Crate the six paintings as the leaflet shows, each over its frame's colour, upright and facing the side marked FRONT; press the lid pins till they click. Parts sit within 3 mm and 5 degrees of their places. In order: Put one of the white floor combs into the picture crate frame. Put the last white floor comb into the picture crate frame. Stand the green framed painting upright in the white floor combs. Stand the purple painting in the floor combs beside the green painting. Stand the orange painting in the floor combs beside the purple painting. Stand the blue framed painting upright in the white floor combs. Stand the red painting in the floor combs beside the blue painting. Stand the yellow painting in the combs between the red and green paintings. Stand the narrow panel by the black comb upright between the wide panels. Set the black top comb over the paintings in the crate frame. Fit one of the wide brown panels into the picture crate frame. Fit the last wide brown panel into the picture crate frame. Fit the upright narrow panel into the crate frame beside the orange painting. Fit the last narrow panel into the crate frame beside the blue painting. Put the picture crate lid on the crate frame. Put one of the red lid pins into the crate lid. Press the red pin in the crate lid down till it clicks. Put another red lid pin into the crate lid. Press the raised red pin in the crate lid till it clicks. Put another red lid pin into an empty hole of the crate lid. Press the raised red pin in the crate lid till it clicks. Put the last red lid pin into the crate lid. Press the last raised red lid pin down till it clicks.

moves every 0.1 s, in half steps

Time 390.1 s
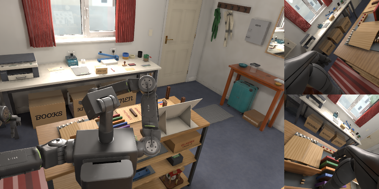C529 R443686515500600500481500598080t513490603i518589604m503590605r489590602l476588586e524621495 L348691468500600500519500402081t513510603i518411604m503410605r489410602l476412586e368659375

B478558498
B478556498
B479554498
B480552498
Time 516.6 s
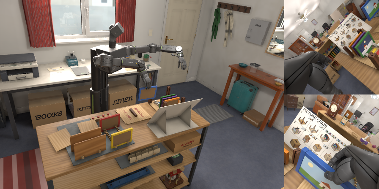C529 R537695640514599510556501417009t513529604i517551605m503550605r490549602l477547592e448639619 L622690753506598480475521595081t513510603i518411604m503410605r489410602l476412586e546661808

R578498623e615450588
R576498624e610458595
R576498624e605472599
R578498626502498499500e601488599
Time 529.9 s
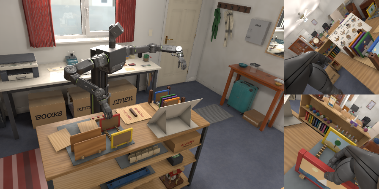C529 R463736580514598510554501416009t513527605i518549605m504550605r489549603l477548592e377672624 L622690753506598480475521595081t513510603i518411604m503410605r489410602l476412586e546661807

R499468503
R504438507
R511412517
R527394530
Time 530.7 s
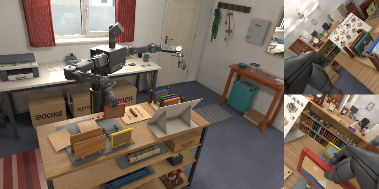C529 R472712589514598510554501416009t514529604i517551606m504550605r490548602l478547591e379670623 L622690753506598480475521595081t513510603i518411604m503410605r489410602l476412586e546661807

R593438595500498500500
R597446597
R599454600
R600462602e615444461
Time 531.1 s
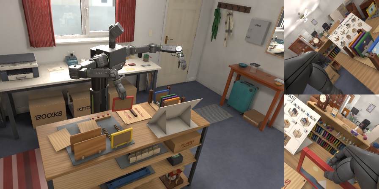C529 R488703603514599510554501416009t514529604i517551606m504550605r490548602l478547591e392664615 L622690753506598480475521595081t513510603i518411604m503410605r489410602l476412586e546661807

R601466604502498499500e627440467
R604470604e635434476
R604474604t498514495i500491497r500498499e641424489
R603480607e649404508
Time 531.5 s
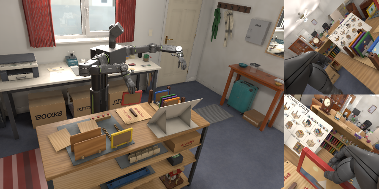C529 R505698620514598510555501417009t514529604i517551606m504550605r490548602l478547591e413655611 L622690753506598480475521595081t513510603i518411604m503410605r489410602l476412586e546661808

R602482605e648396525
R602486605e647396542
R603490603e647408557
R604492604e642430565
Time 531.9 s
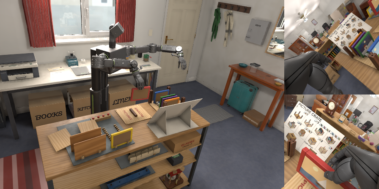C529 R522695636514598510555501417009t514529604i518551606m504550605r490548602l478547591e437639615 L622690753506598480475521595081t513510603i518411604m503410605r489410602l476412586e546661808

R604494604502498499500e637442575
R603496607e632452586
R602498605e626466590
R603498607e619484592
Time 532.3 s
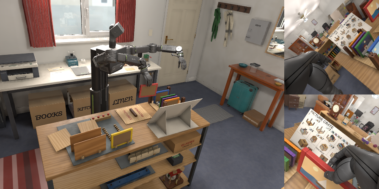C529 R539695653513598511555502417009t514529604i518551606m504550605r490548602l478547591e458631628 L622690753506598480475521595081t513510603i518411604m503410605r489410602l476412586e546661808

R605500606e613502593
R604500604t497514495e608514596
R604500604502498499500e602522601
R602500605e596530607
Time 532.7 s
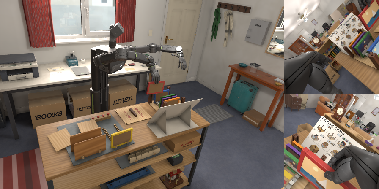C529 R557695669513599511555502417009t513529604i518551606m504550605r490548602l477547591e476632643 L622691754506598480475521595081t513510603i518411604m503410605r489410602l476412586e546661808

R602500605e589546607
R595502598e583570598
R586508587e572584589
R563514564e555580569
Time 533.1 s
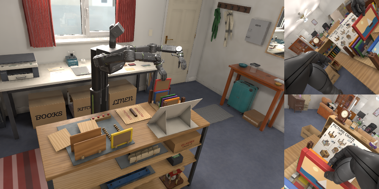C529 R573695686513599511556502417009t513529604i518551606m504550605r490548602l477547591e490641659 L622691754506598480475521595081t513510603i518411604m503410605r489410602l476412586e546661808

R541518540
R519514518
R506508506
hold
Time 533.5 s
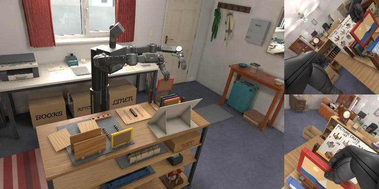C529 R579697691513598512556502417009t513529604i518551606m504550605r490548602l477547591e494648665 L622691754506598480475521595081t513510603i518411604m503410605r489410602l476412586e546661808

hold
hold
hold
hold
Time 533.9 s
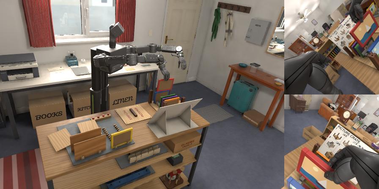C529 R579697691514598512556502417009t513529604i518551606m504550605r490548602l477547591e494648665 L622691754505598480475521595081t513510603i518411604m503410605r489410602l476412586e546661808

R493500497t497514495l501500500
R492500495
hold
hold
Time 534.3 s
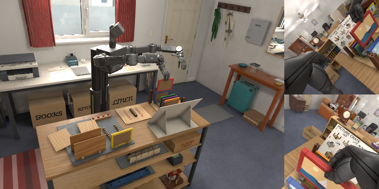C529 R579697691514598512556502417009t513528604i518551606m504550605r490548602l478548592e494648664 L622690754506598480475521595081t513510603i518411604m503410605r489410602l476412586e546661808

hold
Rm499498500
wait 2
R496512501498498497500
R494528502498496494500e505524492
R492554503497496492500e506544487
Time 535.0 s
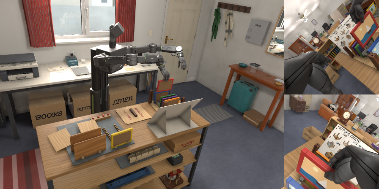C529 R579699691515598511557501418009t512528604i518551606m503550606r490548602l478548592e494649664 L622690754506598480475521595081t513510603i518411604m503410605r489410602l476412586e546661808

R492574503497496492500e507562486
R494594502497496492500e507572488
R494604502e505580492
R494604502
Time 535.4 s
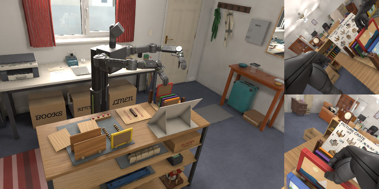C529 R579712691518598510559497419009t512528604i518551606m503550606r490549602l478548592e495660661 L622690753506598480475521595081t513510603i518411604m503410605r489410602l476412586e546661808

R496594501e504576507
R496576501
R494556499
R494534499
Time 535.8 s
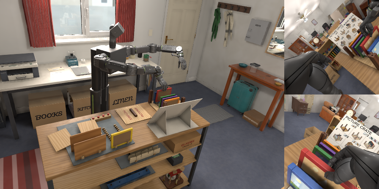C529 R578725691518598510559497419009t512528604i518551606m503550606r490549602l478548592e495670661 L622691754506598480475521595081t513510603i518411604m503410605r489410602l476412586e546661808

hold
hold
hold
Rt498513495i500491496l499500500
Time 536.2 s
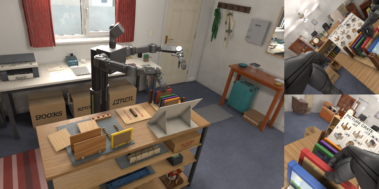C529 R578727691519598510559497419009t512528604i518551606m503550606r490549602l478548592e495671661 L622690754506598480475521595081t513510603i518411604m503410605r489410602l476412586e546661808

hold
hold
R497504499
R497508499499502498500t499515495i499493498l500499500
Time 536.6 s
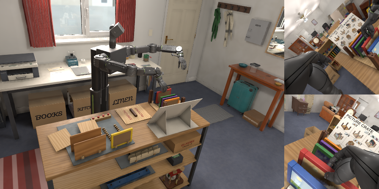C529 R578728691519598510559497419010t512528604i518550605m503550606r490549602l477548592e495672661 L622691754506598480475521595081t513510603i518411604m503410605r489410602l476412586e546661808

R497518499e501518509
R497526499e502528511
R497530499t499514495m501498499l501498499e498532508
R496528498e501528509
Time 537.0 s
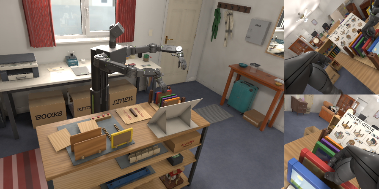C529 R579731691519598509558496419009t512528604i517550605m503550606r490548602l477547592e495675662 L622691754506598480475521595081t513510603i518411604m503410605r489410602l476412586e546661808

R494520499e498520504
hold
hold
hold
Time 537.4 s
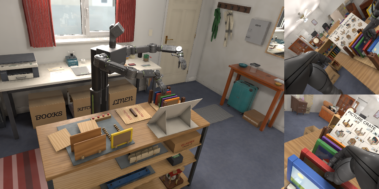C529 R578734691519598509558496419009t512528604i517550605m503550606r490548602l477547591e495678662 L622690754506598480475521595081t513510603i518411604m503410605r489410602l476412586e546661808

R497500499
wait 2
R498502497t499511497i500494498l501500500
R499502496t500504499i500498499m500499500r500499500l501500500
Rt500499500i500501500m500501500r500501500l500501500
R498498497t500499500i500502500m500502500r500502500
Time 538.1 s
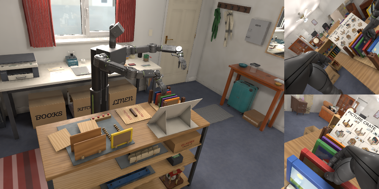C529 R579734691519598509558496419011t513527605i518551605m503550606r490548602l478547591e495678663 L622690754506598480475521595081t513510603i518411604m503410605r489410602l476412586e546661808

R496486498t500498500i500502500m500503500r500503500l499502500
R495468496t500498500i500502500m500503500r500503500l500503500
R488450482t500497500i500503500m500504500r500504500l500504500
R476438463i500502500e489456454
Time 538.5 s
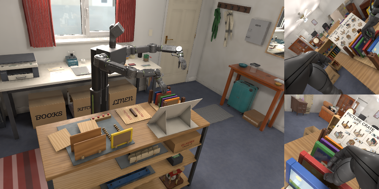C529 R578730690519598509558496419017t512524605i518554605m503554606r490552602l478550591e494676661 L622691754505598480475521595081t513510603i518411604m503410605r489410602l476412586e546661808

R459444434r500504500l500506500e476438427
R444456407t500499500i500501500m500502500r500503500l499507500e463418410 Le502498492
R433472386499502503500t500499500i500502500r500503500e449410404
R425484374e437432400
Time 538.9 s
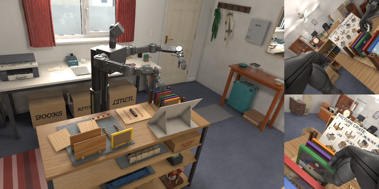C529 R572722678520598509558496419020t512523605i518556605m503556606r490556602l477557591e489666648 L622690753506598480475521595081t513510603i518411604m503410605r489410602l476412586e546660808

R422494369
R419500369502502503500
R421500368
R421502368
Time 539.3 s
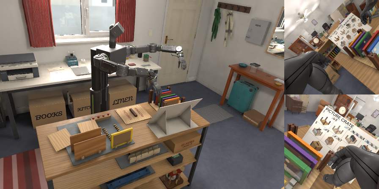C529 R560721657519598509557497418022t512522605i518557605m503557606r490557602l477558591e476661631 L622690754506598480475521595081t513510603i518411604m503410605r489410602l476412586e546660808

R422502369e402488423
R420502371499502503500
R420500371
R422500369
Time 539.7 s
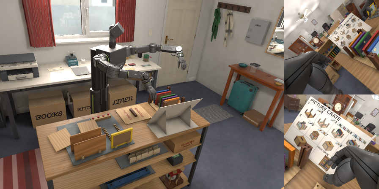C529 R547721637518598509557497418022t512522605i518557605m503557606r490557602l477558591e460660619 L622690754505598480475521595081t513510603i518411604m503410605r489410602l476412586e546660808

R422502369e396496453
R422502369499502503500e399494463
R422502369e404498470
R422502369e405502476
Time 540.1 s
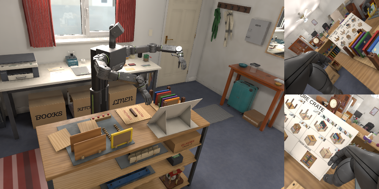C529 R535721616517598509556498417022t512522605i518557605m503557606r490557602l477558591e443660612 L622691753505598480475521595081t513510603i518411604m503410605r489410602l476412586e546660808

R422502369e411504481
R422502369e417502487
R423500371501502502500
R423500371
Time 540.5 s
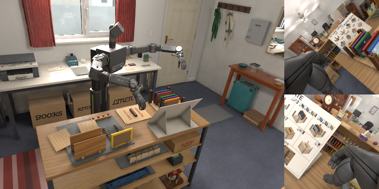C529 R523721595516598510556499417022t512522605i518557605m503557606r490557602l477558591e429661610 L622690753506598480475521595081t513510603i518411604m503410605r489410602l476412586e546660808

R423500371
R423502371
R423502371498502501500
R422500369e472502501
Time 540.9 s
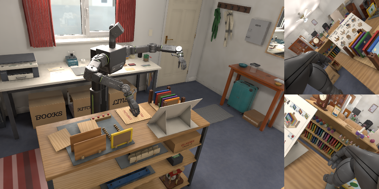C529 R511721574516598510556500417022t512522605i518557605m503557606r490557602l477558591e420663609 L622690753506598480475521595081t513510603i518411604m503410605r489410602l476412586e546660808

R423500371e484502501
R423500371498502501500e497506499
R424502373e511512498
R427504378e525514498
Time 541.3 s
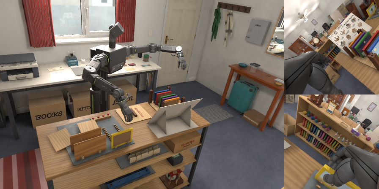C529 R499721554515598510555500416022t512522605i518557605m503557606r490557602l477558591e418664609 L622690753506598480475521595081t513510603i518411604m503410605r489410602l476412586e546660808

R436516394
R448528417498500501500
R465540446
R481542472
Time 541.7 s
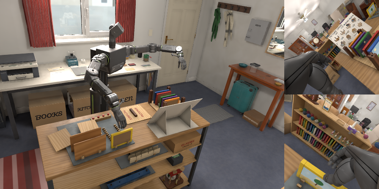C529 R490724539515598510555500416022t512522605i518557605m503557606r490557602l477558591e423667609 L622690753506598480475521595081t513510603i518411604m503410605r489410602l476412586e546660808

R492532488
hold
hold
hold
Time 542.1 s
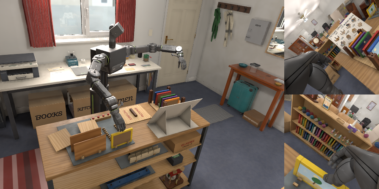C529 R490728537514598510555500416022t512522605i518557605m503557606r490557602l477558591e425670609 L622690753506598480475521595081t513510603i518411604m503410605r489410602l476412586e546660808

R498502504
hold
hold
R499512503
R499522503
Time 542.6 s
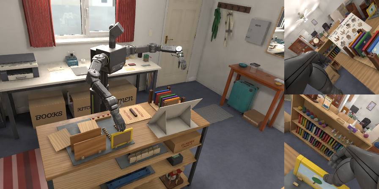C529 R490729537514598509555500416022t512522605i518557605m503557606r490557602l477558591e424670609 L622690753506598480475521595081t513510603i518411604m503410605r489410602l476412586e546660808

R499534503500502500500
R499538503t500502500i500498500m500498500r500498500l500498500
R499536503t501506499m500498499
R498530504t500502500
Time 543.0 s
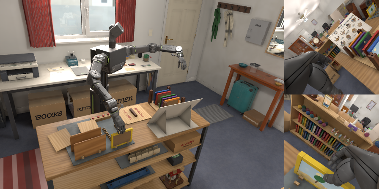C529 R490734537514598510554500416019t512524605i518556605m503556606r490556602l476557591e426672610 L622690753506598480475521595081t513510603i518411604m503410605r489410602l476412586e546660808

Ri500499500m500499500
R497510502
R498504501t500499500
Rt500503500i500498500m500497500r500497500l500498500
